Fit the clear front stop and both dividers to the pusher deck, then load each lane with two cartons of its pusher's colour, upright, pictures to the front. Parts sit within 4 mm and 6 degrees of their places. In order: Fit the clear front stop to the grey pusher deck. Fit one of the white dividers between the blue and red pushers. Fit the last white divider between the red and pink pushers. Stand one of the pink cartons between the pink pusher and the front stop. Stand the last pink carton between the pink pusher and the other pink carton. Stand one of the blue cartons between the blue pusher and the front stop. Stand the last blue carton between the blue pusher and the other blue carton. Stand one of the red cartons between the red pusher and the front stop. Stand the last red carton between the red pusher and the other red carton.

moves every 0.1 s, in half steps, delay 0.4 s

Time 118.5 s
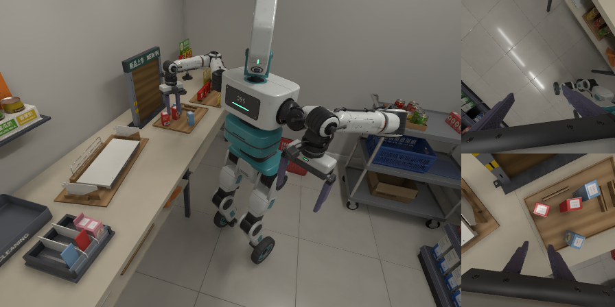C537 R429679585500600499576500565051e487613634 L560639384500600500433500574128e627586414

L500500498
R498500498
hold
hold
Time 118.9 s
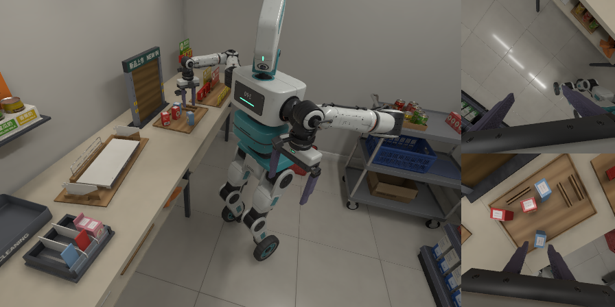C537 R447679606500600499583501556051e509613647 L554639391500600500442500581128e624586413

hold
hold
R500512500
R500526500
